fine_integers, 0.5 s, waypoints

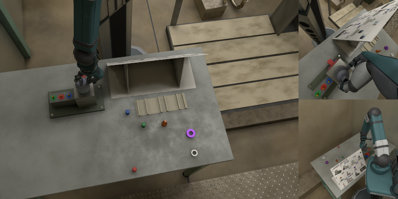R 184 -422 205, -37 -47 -80, 48 64 -60, 31, tips 15 14 124, 16 76 125, 7 43 70. Base. Camera 647 -678 1296, -18 32 -93, 75 65 8
18443,-42224,20466,-8974,-26508,8803,3051,1452,1421,12411,1557,7596,12510,654,4348,7007,0,0,0

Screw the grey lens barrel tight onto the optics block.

18890,-43343,20419,-20002,-16389,5437,1483,1657,2974,12224,1651,6066,12208,656,4450,6594,-6,-3,-3
